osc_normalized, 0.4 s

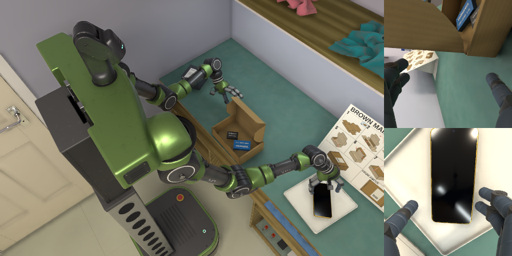R 630 -454 803, -10 -21 -97, -77 63 -6, 89, tips 0 -55 145, 12 53 147, -12 49 147. L 610 138 868, 4 -94 -33, -10 32 -94, 116, tips 0 67 146, 12 -66 146, -12 -66 146. Base. Camera -48 -636 2121, 25 52 -82, 82 -57 -11

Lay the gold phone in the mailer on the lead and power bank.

[-0.107, -0.077, 0.036, 0.252, -0.107, -0.025, -0.44, 0.000, 0.000, 0.000, 0.000, 0.000, 0.000, 0.000, 0.008, -0.001, -0.005, -0.002, 0.004, 0.000, 0.000, 0.000, -0.84, 0.000, 0.000, 0.000, 0.000, 0.000, 0.000, 0.000, 0.000, 0.000, 0.000, 0.000, 0.000]
